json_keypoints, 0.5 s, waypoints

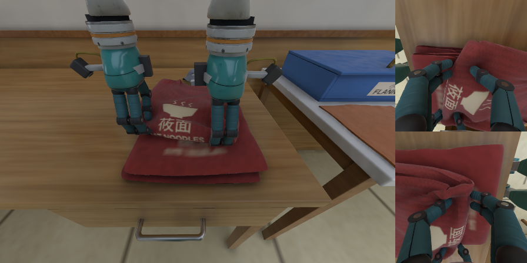R 401 -42 864, 0 0 -100, -100 -3 0, 33, tips 0 -26 146, 12 24 147, -12 24 146. L 430 120 866, 0 -1 -100, 100 1 0, 32, tips 0 25 145, 12 -24 146, -12 -24 147. Base. Head 0 42. Camera 192 0 1050, 74 0 -67, 0 -100 0
{"right": {"points": [400.2, -41.1, 983.6, 427.4, -40.8, 863.7, 374.0, -42.5, 863.5], "thumb": [0.0, -26.3, 145.7], "index": [11.5, 24.1, 146.5], "middle": [-11.5, 24.5, 146.3]}, "left": {"points": [430.5, 120.5, 985.8, 456.5, 119.9, 865.7, 404.4, 119.4, 865.8], "thumb": [0.0, 25.3, 145.3], "index": [11.5, -23.8, 146.4], "middle": [-11.5, -24.0, 146.8]}, "base": [0.0, 0.0, 0.000], "head": [-0.001, 0.733]}

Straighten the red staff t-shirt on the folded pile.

{"right": {"points": [401.3, -42.1, 981.9, 419.4, -42.0, 861.8, 382.1, -43.2, 862.0], "thumb": [0.0, -16.8, 144.9], "index": [11.5, 15.4, 146.6], "middle": [-11.5, 17.3, 146.3]}, "left": {"points": [430.9, 120.5, 984.5, 448.1, 119.9, 864.3, 411.6, 119.6, 864.7], "thumb": [0.0, 17.6, 145.3], "index": [11.5, -16.6, 146.4], "middle": [-11.5, -14.1, 146.9]}, "base": [0.0, -0.1, 0.000]}
